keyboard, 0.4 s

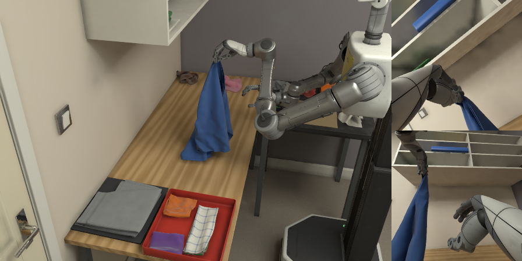R 269 947 1830, -89 36 -29, -46 -75 48, 49, tips 13 18 134, 25 83 135, 6 83 135, -12 83 131. L 99 674 1701, -67 72 17, 70 69 -18, 0, tips 18 -46 135, 27 -56 136, 8 -54 135, -11 -51 132. Base. Camera 1195, 0 53 85, 100 0 0

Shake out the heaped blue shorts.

R> a7 r2 s22 k6 e6 L> a19 r18 w6
